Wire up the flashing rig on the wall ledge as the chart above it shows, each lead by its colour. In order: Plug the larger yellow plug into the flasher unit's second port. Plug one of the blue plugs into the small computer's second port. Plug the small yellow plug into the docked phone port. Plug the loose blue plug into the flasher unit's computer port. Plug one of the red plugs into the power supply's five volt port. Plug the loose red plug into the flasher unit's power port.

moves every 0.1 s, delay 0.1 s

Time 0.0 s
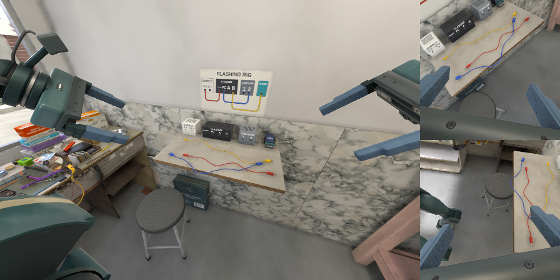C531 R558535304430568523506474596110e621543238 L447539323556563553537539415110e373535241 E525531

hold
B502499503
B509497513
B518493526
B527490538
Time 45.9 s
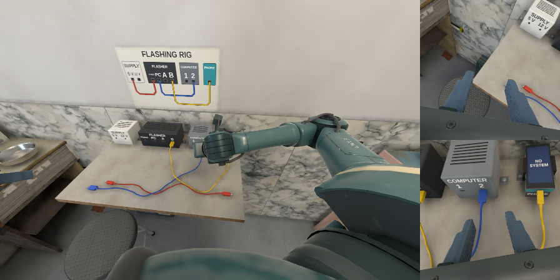C539 R491595341484571569597500523043e571560326 L377574295477568570595500531046e369547186 E475539

R441496478500479501500 L480500493500493500500
R441498478500479501500e463500508 L489500496500495500500
R441499479501479500500 L496500498
R440499479501478500500
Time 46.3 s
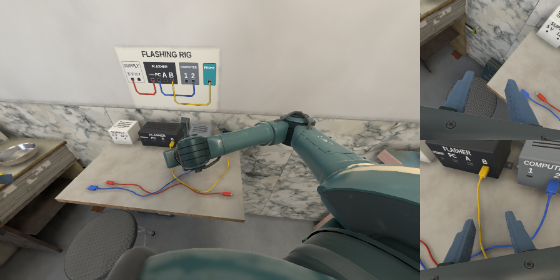C539 R466593332463570561586500551043e554560329 L371574293472568568592500538046e369547183 E475539

R440500479500478501500
R441501480500479501500
R441502481501479501500e466498498
R440503480501478501500
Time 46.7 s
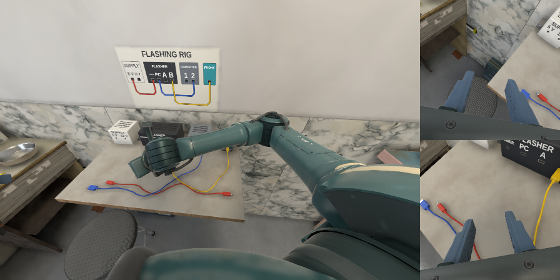C539 R440594324446570547565500576043e537561328 L371574293472568568592500538046e369547183 E475539

R441504481501477501500
R442505482501477501500
R444505483501478501500
R448506485501479501500
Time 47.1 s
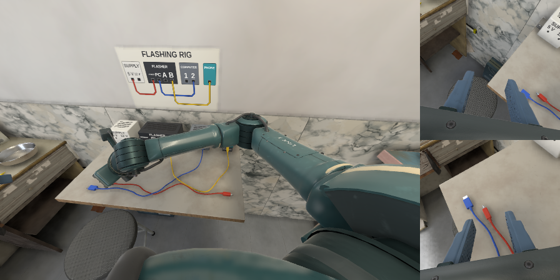C539 R415596316433569527537500593043e522560325 L371574293472568568592500538046e369547183 E475539

R457507488500481501500
R467506492500484500500
R478505496500489500500
R487504499500494501500
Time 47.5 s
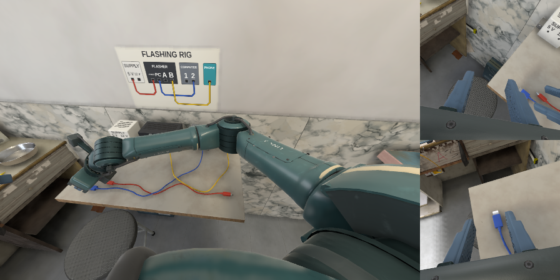C539 R400598312428569511514500599043e512560321 L371574293472568568592500538046e369547184 E475539

R495503500
hold
hold
hold
R499503503500500500486
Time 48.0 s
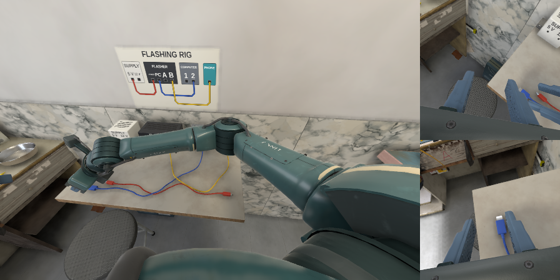C539 R398599312427568509512500599043e511560320 L371574293472568568592500538046e369547183 E475539

R498507505
R498513506e498501499
R498518506e498504498
R498520505501500500500e497510496
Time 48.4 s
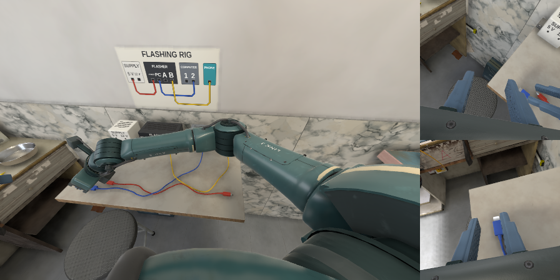C539 R398603314427568509512500599029e511561319 L371574293472568568592500538046e369546183 E475539

R498520503e498511496
R499517502
R500513501
R500509500
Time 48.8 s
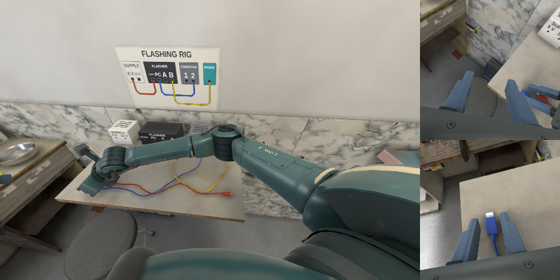C539 R397611315427568509512500599029e510565318 L371574293472568568592500538046e369546183 E475539

R500506500
hold
hold
R500505500500500499471
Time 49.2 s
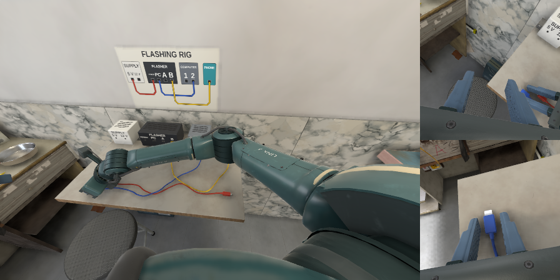C539 R397612315427567509512500599029e510566318 L371574293472568568592500538046e369547184 E475539

hold
hold
hold
hold
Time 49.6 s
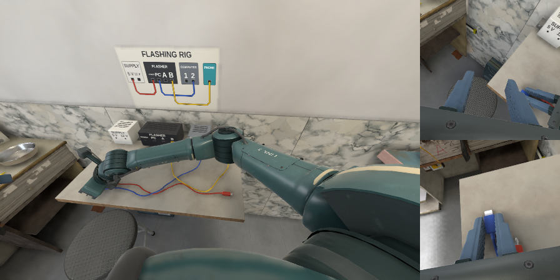C539 R397612315426567509512500599015e510566318 L371574293472568568592500538046e369547184 E475539

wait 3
R501498502
R502488500
R507470499
R514457501500501500500
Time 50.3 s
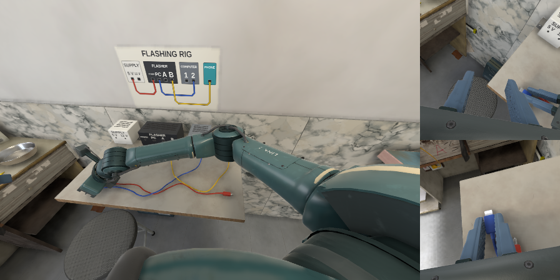C539 R398606314427568509512499599015e512563320 L371574293472568568592500538046e369547183 E475539

R524460511500509500500
R531470520499518500500
R531483526500526500500e518491509
R528493526500531500500
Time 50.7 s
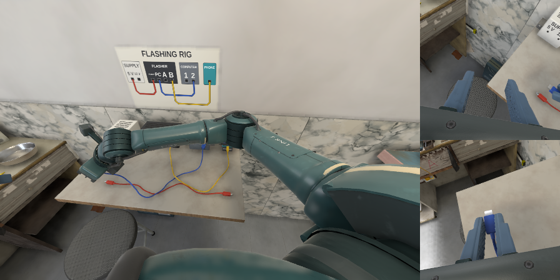C539 R410593322431568526535500594015e520557325 L371574293472568568592500538046e369547183 E475539

R525499526500534501500
R524502527500535501500
R522505527500535500500
R521507528500534500500
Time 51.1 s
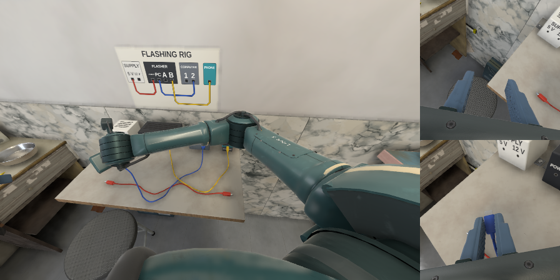C539 R420593333452567556576500565015e518559323 L371574293472568568592500538046e369547183 E475539

R521509529500534500500e483496493
R520511530500534500500e482483494
R518512532500532500500e479485492
R516514533500530500500e480491490
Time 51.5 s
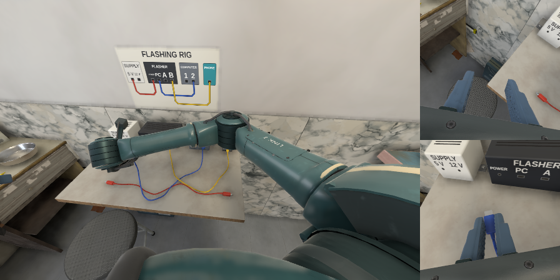C539 R429597346485567573598499521015e510555321 L371574293472568568592500538046e369547184 E475539

R514514531500525501500e480495490
R510512527501519501500e485498491
R506509520500512500500e488504492
R502506512500506500500e494505495
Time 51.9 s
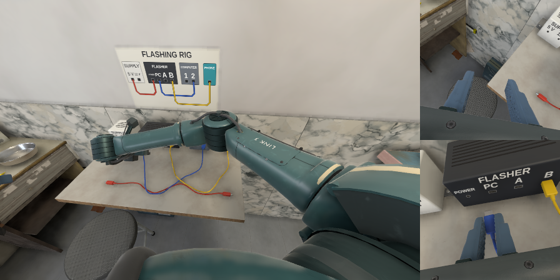C539 R434602357507567574600500491015e503554316 L371574293472568568592500538046e369547183 E475539

R501503506500502500500
hold
R500500500
hold
R500500500
R501500502
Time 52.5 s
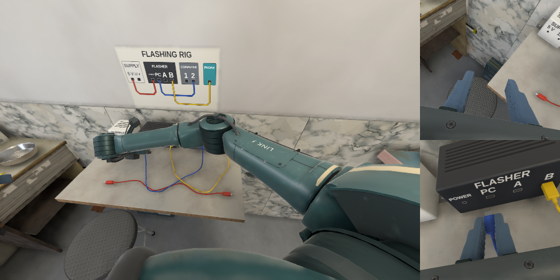C539 R434603359508567574599500489015e503555316 L371574293472568568592500538046e369547183 E475539

R502500504
R502500505
R502499505
R503499505
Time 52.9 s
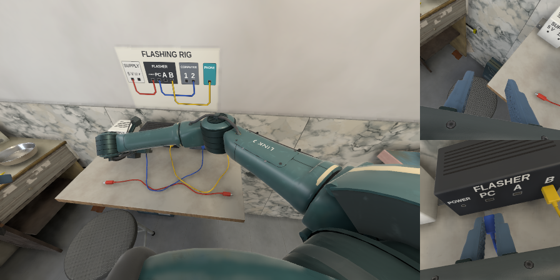C539 R435603361508567574599500489015e504555317 L371574293472568568592500538046e369547183 E475539

R503500506
R502500506
R502500506
R501500505
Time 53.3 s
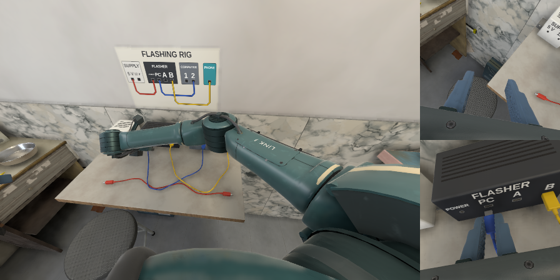C539 R436603363508567574599500489015e505555317 L371574293472568568592500538046e369547183 E475539

R501500505
R500501504
R499502503
R500503502
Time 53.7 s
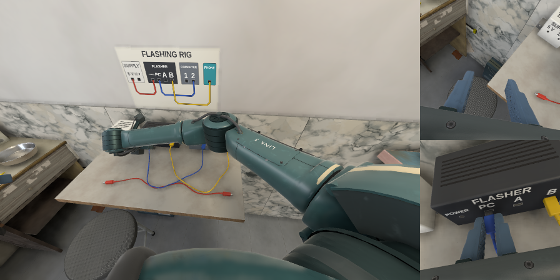C539 R436603365508567574599500489015e504555317 L371574293472568568592500538046e369547184 E475539

hold
R501503503
R501502503
R501502505
R501502507
R501502509
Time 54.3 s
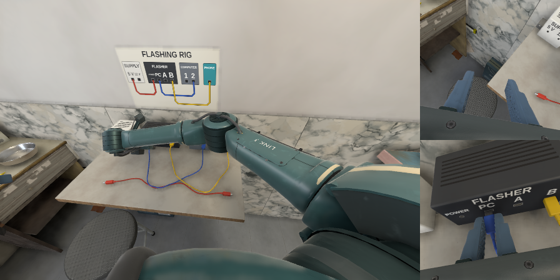C539 R436603365508567574599500490015e505555317 L371574293472568568592500538046e369547184 E475539

R501502511
R501502513
R501502514 L499501502
R501503515
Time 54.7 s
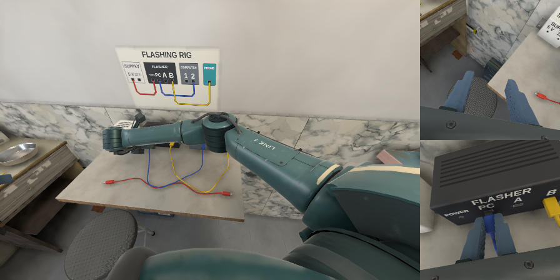C539 R436603366509568573599499489015e504555318 L371574293472568568592500538046e369547184 E475539

R501503516
R501503516
hold
hold
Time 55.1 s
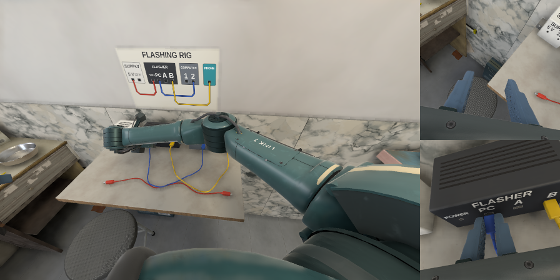C539 R436603366509568573599499489015e504555318 L371574294472568568592500538046e369547184 E475539

hold
R501503516
R501503516
R501503517
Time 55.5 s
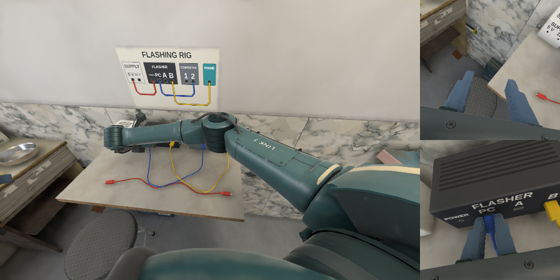C539 R436603367509568573599499489015e504555318 L371574294472568568592500538046e369547184 E475539

R501503518
R501503518
R502503519503499501500
hold
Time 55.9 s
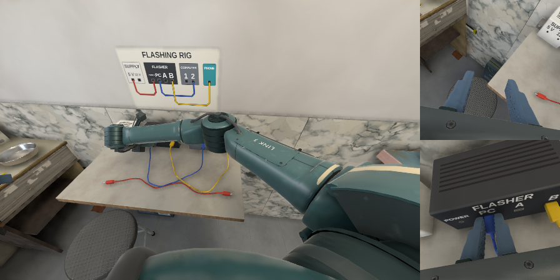C539 R436603367509568572599499489015e504555318 L371574294472568568592500538046e369547184 E475539

hold
hold
hold
R500502508
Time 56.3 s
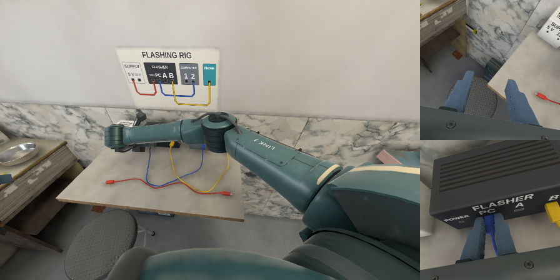C539 R436603367509568572599499489015e504555318 L371574294472568568592500538046e369547185 E475539

R499501499
R499500496
hold
hold
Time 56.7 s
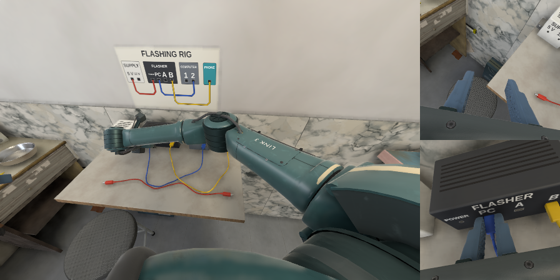C539 R436603366508566575599500489015e505555317 L371574293472568568592500538046e369547183 E475539

R500499499500500500500
hold
R500499499
hold
R500500500
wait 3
R500500500500500500516
hold
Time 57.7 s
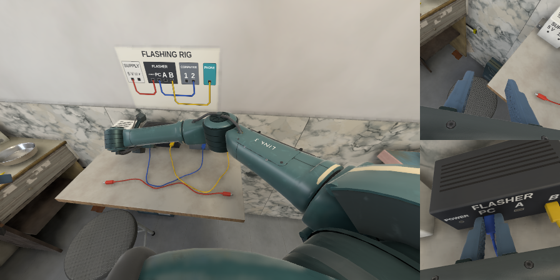C539 R436603366508566575599500489015e505555317 L371574293472568568592500538046e369547184 E475539

hold
hold
L500500500500500500506
R500496496 L504500501500499500500
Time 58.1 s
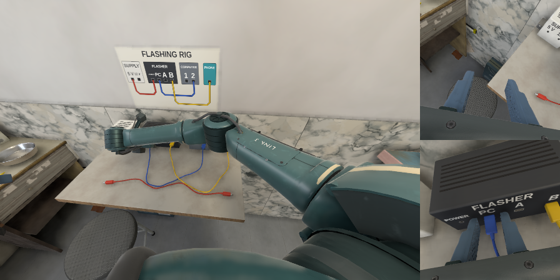C539 R436603366508566575599500489031e505555317 L371574293472568568592500538046e369547184 E475539

R501491492 L510501504500496500500
R508483488500497500500 L522502509499491500500
R518475485499494500515 L534504514498485500500
R529471486499490500500 L544506519499480499500
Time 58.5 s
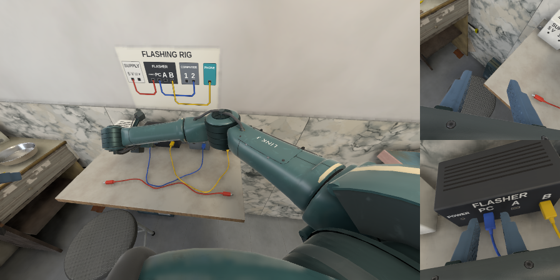C539 R439598362506566575600500493031e511551322 L378575296466569564588500547052e367551196 E475539

R538473487500486500500 L549509521499478499500
R543477489500483500500 L550513522499477499500e517514592
R546479490499483499500 L549517522498476500500e525498589
R547481491499482499500 L544523522498476500500e532488580
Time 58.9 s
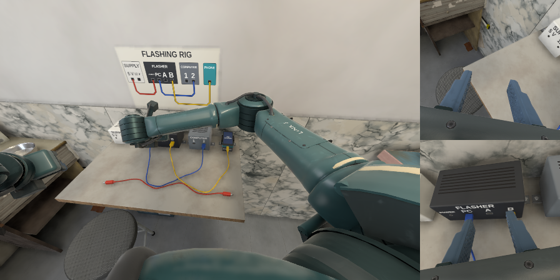C539 R454587357490567574599500514046e537545330 L398579305449570550569499572052e373556233 E475539

R547483493500482499500 L538530522499477500500e536489567
R548485494500481499500 L526535519499481499500e532493548
R548487494499481499500 L513536514499486499500e522495529
R547488494499481499500 L503529509500491499500e511496514
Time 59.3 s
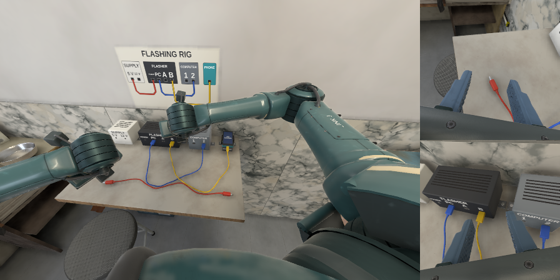C539 R474580353471567568592500540046e568541328 L411592314436571530544501590052e386552255 E475539

R546488495500481499500 L498520504e506499506
R540491497500482500500 L498511502e500500500
R532493498500484500500 Le500499500
R523496498500488499500 L500501500500500500500
